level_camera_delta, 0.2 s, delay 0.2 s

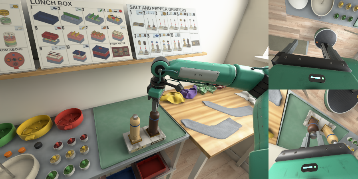R 105 355 434, 0 100 0, -47 0 -88, 24. L -460 232 28, 0 100 0, 93 0 37, 110. Base. Head -22 30. Camera 567, 0 50 86, 100 0 0

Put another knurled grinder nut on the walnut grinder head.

R502511498500500500476 L500500500 B500500500 E500500
